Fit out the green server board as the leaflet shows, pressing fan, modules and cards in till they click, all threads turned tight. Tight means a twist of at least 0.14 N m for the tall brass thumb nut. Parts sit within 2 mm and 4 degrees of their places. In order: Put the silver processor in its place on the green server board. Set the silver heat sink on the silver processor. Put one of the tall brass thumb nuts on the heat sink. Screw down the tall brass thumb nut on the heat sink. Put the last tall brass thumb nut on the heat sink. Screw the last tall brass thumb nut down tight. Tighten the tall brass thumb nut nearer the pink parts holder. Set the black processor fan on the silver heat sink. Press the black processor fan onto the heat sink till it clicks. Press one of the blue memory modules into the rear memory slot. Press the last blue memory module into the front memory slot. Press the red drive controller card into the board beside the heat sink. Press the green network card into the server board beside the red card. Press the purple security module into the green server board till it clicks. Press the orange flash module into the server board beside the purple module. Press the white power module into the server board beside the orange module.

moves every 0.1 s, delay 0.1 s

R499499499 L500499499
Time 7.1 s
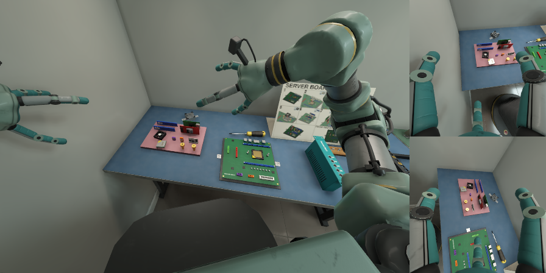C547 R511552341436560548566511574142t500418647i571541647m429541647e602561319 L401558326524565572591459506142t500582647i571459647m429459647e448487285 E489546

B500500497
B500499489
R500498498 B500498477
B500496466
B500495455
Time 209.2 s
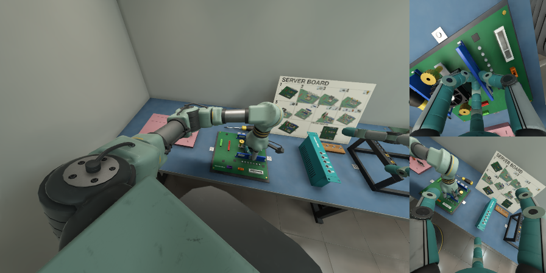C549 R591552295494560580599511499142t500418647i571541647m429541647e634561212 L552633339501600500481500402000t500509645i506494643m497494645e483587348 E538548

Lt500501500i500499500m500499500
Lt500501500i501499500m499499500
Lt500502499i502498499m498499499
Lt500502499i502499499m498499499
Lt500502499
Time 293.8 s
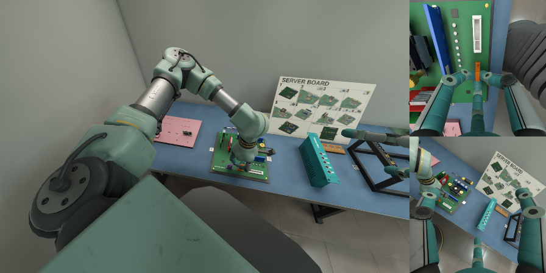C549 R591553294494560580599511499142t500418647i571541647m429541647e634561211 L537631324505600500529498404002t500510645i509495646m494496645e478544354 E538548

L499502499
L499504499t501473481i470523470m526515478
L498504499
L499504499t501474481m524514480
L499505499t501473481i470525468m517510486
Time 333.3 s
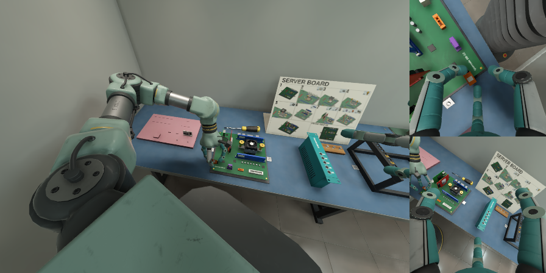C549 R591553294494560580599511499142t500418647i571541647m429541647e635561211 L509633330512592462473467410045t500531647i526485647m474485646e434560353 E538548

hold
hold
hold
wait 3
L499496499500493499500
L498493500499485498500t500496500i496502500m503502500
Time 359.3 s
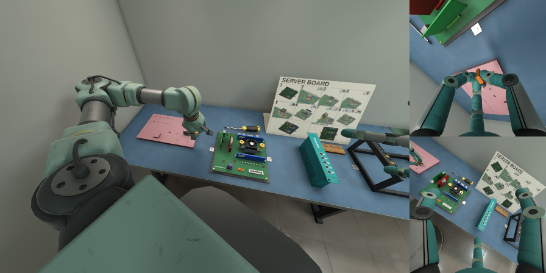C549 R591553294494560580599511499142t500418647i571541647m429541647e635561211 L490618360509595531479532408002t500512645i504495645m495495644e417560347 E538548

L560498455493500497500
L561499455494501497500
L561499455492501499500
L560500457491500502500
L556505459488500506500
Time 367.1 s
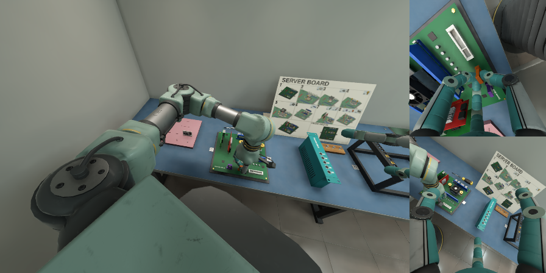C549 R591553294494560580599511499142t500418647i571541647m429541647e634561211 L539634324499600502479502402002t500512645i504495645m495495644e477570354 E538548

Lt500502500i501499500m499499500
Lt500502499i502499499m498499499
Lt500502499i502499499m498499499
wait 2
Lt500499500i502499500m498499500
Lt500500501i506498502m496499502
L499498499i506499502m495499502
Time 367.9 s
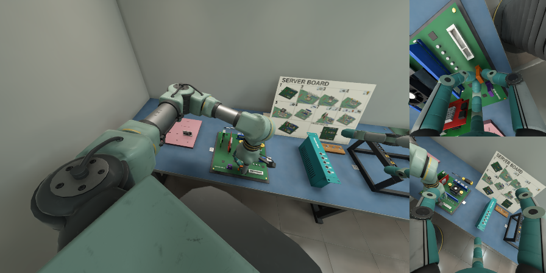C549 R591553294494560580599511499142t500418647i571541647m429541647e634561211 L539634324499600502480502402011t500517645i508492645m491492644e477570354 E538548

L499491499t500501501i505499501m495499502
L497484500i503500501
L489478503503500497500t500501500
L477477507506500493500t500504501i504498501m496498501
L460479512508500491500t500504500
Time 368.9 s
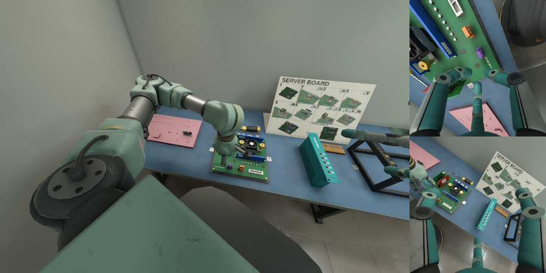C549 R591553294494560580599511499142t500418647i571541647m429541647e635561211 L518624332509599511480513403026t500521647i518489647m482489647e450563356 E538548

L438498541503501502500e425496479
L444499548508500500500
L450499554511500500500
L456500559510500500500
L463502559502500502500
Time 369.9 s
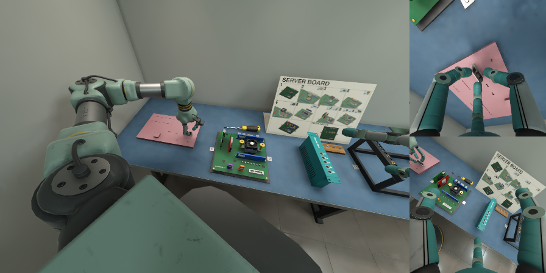C549 R591552294494560580599511499142t500418647i571541647m429541647e635561211 L479625373502600509478509403026t500521647i518489647m482489647e412560344 E538548

L493506509495500501500
hold
L499500500
hold
hold
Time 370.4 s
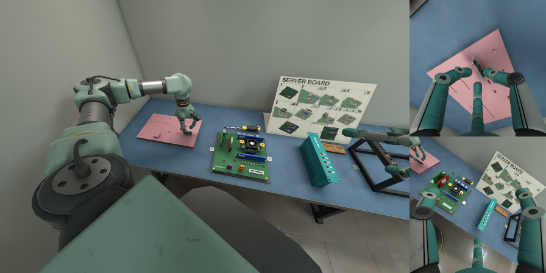C549 R591552294494560580599511499142t500418647i571541647m429541647e635561211 L475628378500600500478500402026t500521647i518489647m482489647e413561345 E538548

hold
hold
L501498498
hold
L501498498
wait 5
L500506498
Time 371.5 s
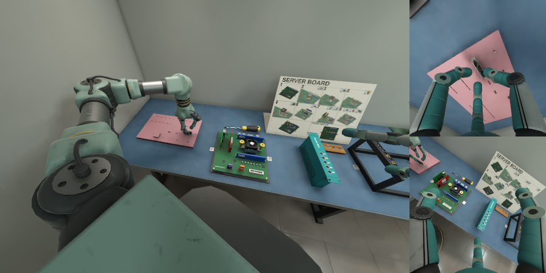C549 R591552294494560580599511499142t500418647i571541647m429541647e635561211 L476628377500600500478500402026t500521647i518489647m482489647e414561345 E538548

L500513498
L500517498
L500516499
L499513499
L499510499
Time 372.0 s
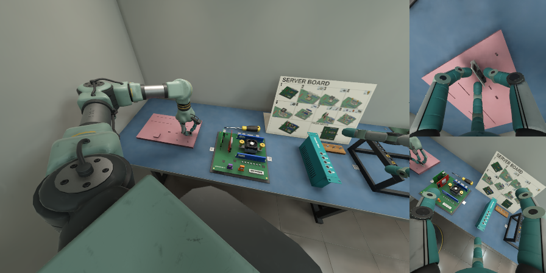C549 R591552294494560580599511499142t500418647i571541647m429541647e635561211 L476633377500600500478500402026t500521647i518489647m482489647e414563345 E538548

L500506499
L500502499
hold
hold
Lt500495500i495503499m504503500
hold
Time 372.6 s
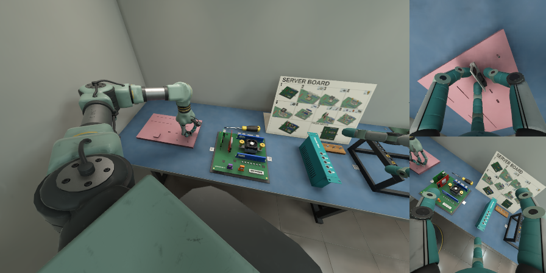C549 R591552294494560580599511499142t500418647i571541647m429541647e635561211 L476636377500600500478500402026t500521647i518489647m482489647e414564345 E538548

Lt500495500i495503500m504503500
Lt500495500i496503500m505502500
Lt500495500i496503500m505502500
Lt500500499i500500499m505502500
Li501500499m505503500
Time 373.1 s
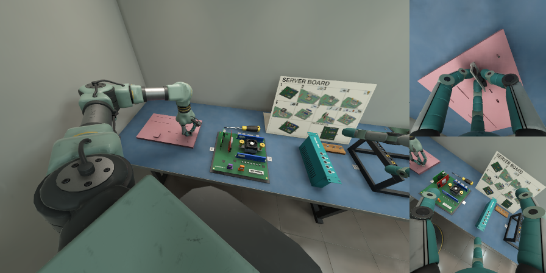C549 R591552294494560580599511499142t500418647i571541647m429541647e635561211 L476636377500600500478500402013t500515648i513492648m488493647e414564345 E538548

Lm505503499
Lt500499500i500501500m501501500
Lt500487495i485509492m514509491
Lt500476487i472517480m526516478
Lt500470480i466520469m533520466
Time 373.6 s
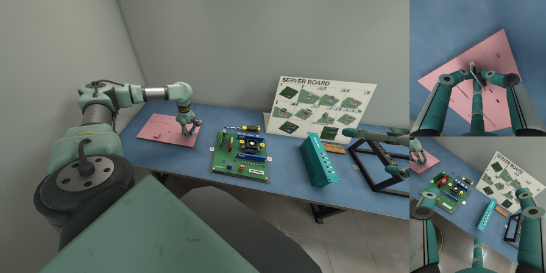C549 R591552294494560580599511499142t500418647i571541647m429541647e635561211 L476636377500600500478500402005t500514646i508494644m495495646e414564345 E538548

Li471518472m531520468
Lt500471480
Lt500472481i472518473m531520469
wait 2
L500491499
L501483499
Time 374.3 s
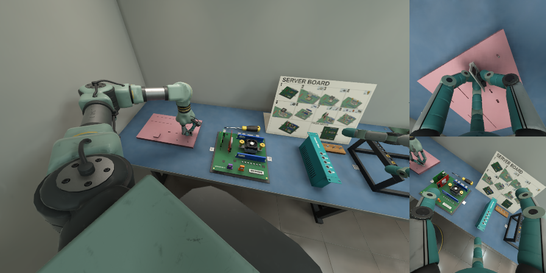C549 R591552294494560580599511499142t500418647i571541647m429541647e635561211 L476636377500600500478500402002t500513645i506495643m496495645e414564345 E538548

L502471497503500500500
L506462494506500499500
L516455485512500498500
L528452476517500496500
L541458466520500494500
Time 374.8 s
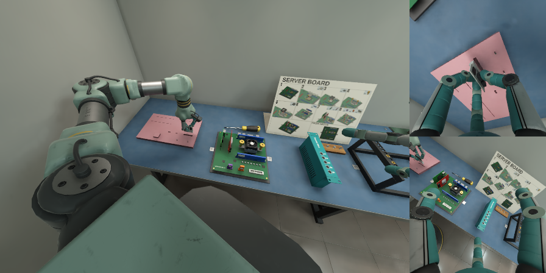C549 R591552294494560580599511499142t500418647i571541647m429541647e635561211 L478625376501600506478506403002t500513645i506495643m496495645e413560344 E538548

L550468460520500491500
L557479456515500490500
L559488455510500490500
L560493455504500491500
L560497455500501492500
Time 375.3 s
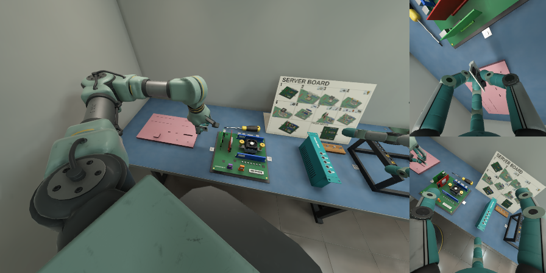C549 R591552294494560580599511499142t500418647i571541647m429541647e635561211 L498612361512595530480532407002t500513645i506495643m496495645e421558349 E538548

L560498455496501493500
L560499455495501493500
L560499455493501495500
L561500455492501497500
L561503456488501503500
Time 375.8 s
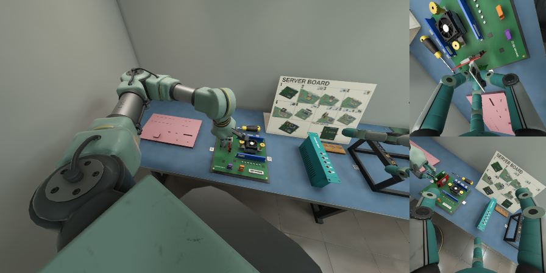C549 R591552294494560580599511499142t500418647i571541647m429541647e635561211 L524612343522594527483531406002t500513645i506495643m496495645e447558356 E538548

L560508457486501507500e582501495
L556515461485500511500e578506490
L549522465486500513500e572513485
L537528473489500513500
L526531480492500511500
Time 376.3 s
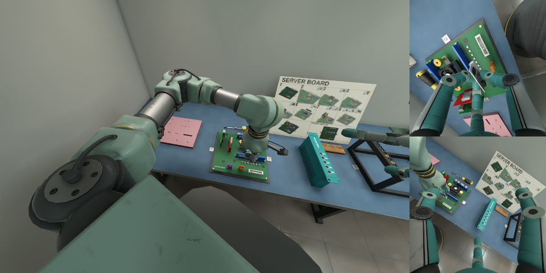C549 R591553294494560580599511499142t500418647i571541647m429541647e634561211 L548617326512599509480511403002t500513645i506495643m496495645e479559354 E538548

L515530488495500508500
L507525494496500505500
L502516498
hold
hold
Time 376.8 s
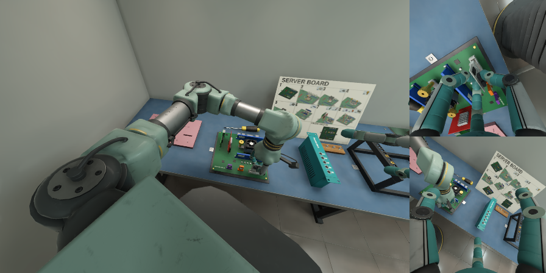C549 R591553294494560580599511499142t500418647i571541647m429541647e634561211 L555629320500600500480500402002t500513645i506495643m496495645e491566350 E538548

hold
hold
hold
hold
L498499500
hold
hold
L498498500
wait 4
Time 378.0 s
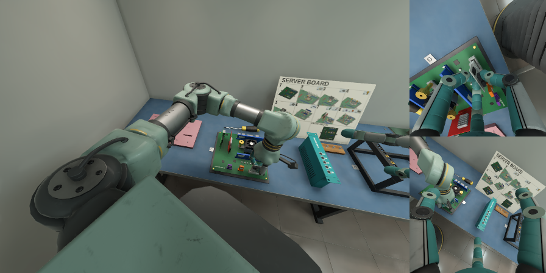C549 R591553294494560580599511499142t500418647i571541647m429541647e634561211 L555630320500600500479500402002t500513645i506495643m496495645e491567350 E538548

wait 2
L498500499500500499500
L497501499500499498500
L497503499
L498504500
L499505500
L499506500
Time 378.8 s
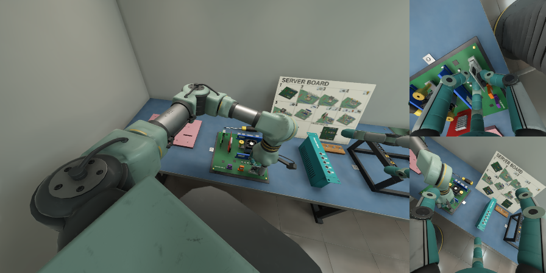C549 R591553294494560580599511499142t500418647i571541647m429541647e634561211 L554631320502600500480500402002t500513645i506495643m496495645e490568350 E538548

L499506500
L498507500
L498508500
L498509500
hold
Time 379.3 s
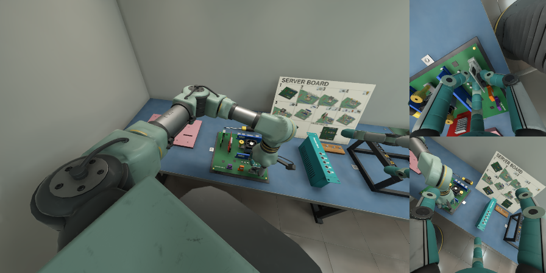C549 R591553294494560580599511499142t500418647i571541647m429541647e634561211 L555633321502600500480500402002t500512645i505495643m496495645e490569350 E538548

hold
hold
L498510500
L497512499i472518474
L497514500
L497512500
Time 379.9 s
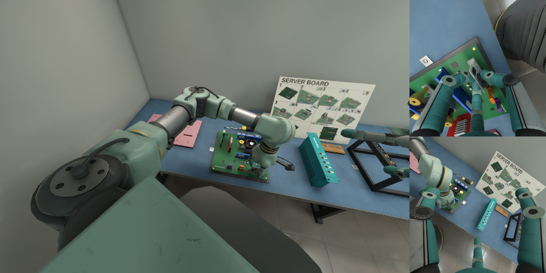C549 R591553294494560580599511499142t500418647i571541647m429541647e634561211 L555634321502600500480500402002t500512645i505495643m496495644e490570350 E538548

hold
hold
hold
L498508500
L498504500
L498500500
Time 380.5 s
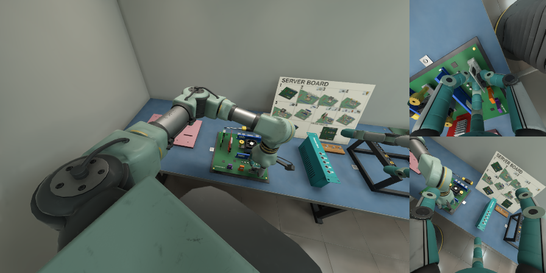C549 R591553295494560580599511499142t500418647i571541647m429541647e635562212 L555634321502600500480500402002t500512645i505495643m496495644e490571351 E538548

L498496500t500478487i478514482m524516479
Lt500492496i492505495m509506494e500500500
L499496500t500501500i501500500m499500500
Lt500502500i501499500m499499500
Lt500502499i502499499m498499499
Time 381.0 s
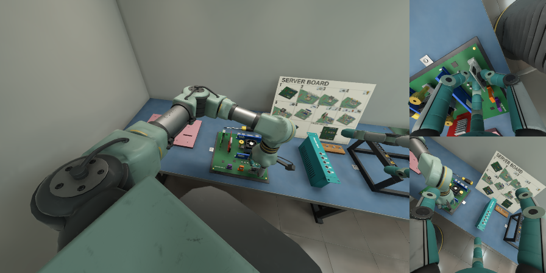C549 R591553294494560580599511499142t500418647i571541647m429541647e634561211 L554633320501600500480500402006t500515646i507494644m494494645e490570350 E538548

Lt500502499i502499499m498499499
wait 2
Lt500499500
L498495499
L498487499
L498478499t500499500
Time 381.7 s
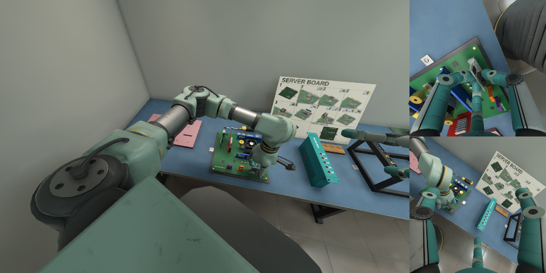C549 R591553294494560580599511499142t500418647i571541647m429541647e634561211 L554633320502600500480500402010t500516645i509493643m492493645e490569350 E538548

L499469500501500499500
L499457501504500495500t500508501i510495502m488494501e498472504
L500443503507500491500t500518501i519491503m480490502e494463505
L503432507511500486500t500520501i521489503m478489502e488458506
L506427514515500481500t500514501i516492502e485458505
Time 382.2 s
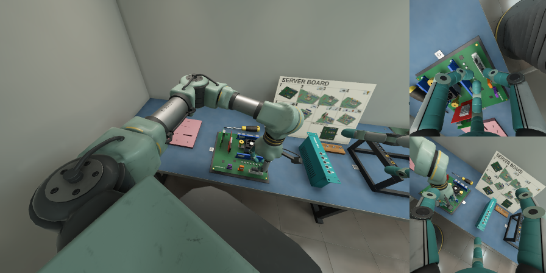C549 R591553294494560580599511499142t500418647i571541647m429541647e634561211 L555619321506600503480504402026t500523646i517489644m483489645e489559352 E538548

L513432525518500478500t500507500m491496500e482468505
L520443540519500475500e480487505
L527461551519500476500t500501500e483510505
L530480557517499478500
L530495555515499482500
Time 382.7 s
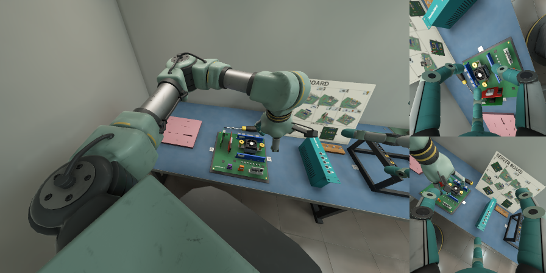C549 R591553294494560580599511499142t500418647i571541647m429541647e634561211 L562593333536590526486533407059t500538646i532481646m468481646e482548354 E538548

L526505549512500486500
L520510537509500490500
L513513525506500493500
L507511514
L503507506
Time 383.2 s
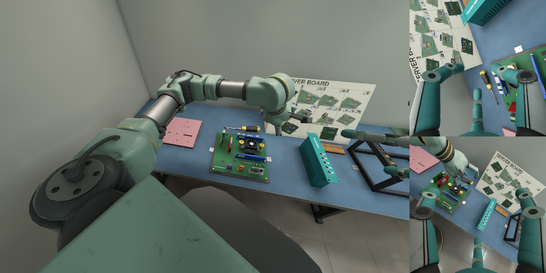C549 R591553294494560580599511499142t500418647i571541647m429541647e634561211 L573594352552576540495549413059t500538647i532481646m467481646e479561354 E538548

L500503502
hold
hold
hold
hold
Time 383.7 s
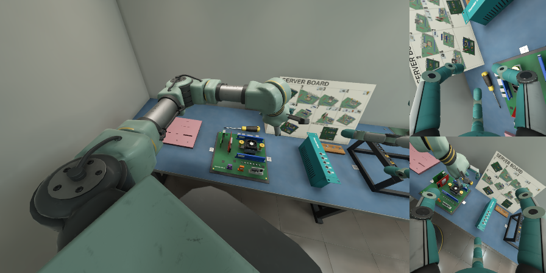C549 R591553294494560580599511499142t500418647i571541647m429541647e634561211 L574596354553574541496550414059t500538647i532481646m467481646e478564354 E538548

hold
hold
hold
hold
hold
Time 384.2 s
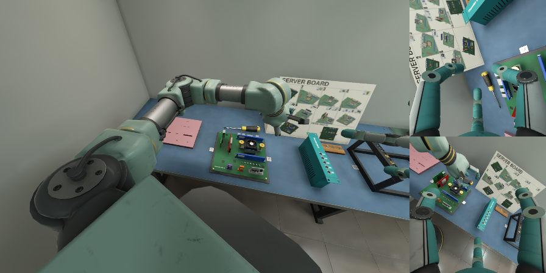C549 R591553294494560580599511499142t500418647i571541647m429541647e634561211 L574596354553574541495550414059t500538647i532481646m467481646e478564354 E538548

done
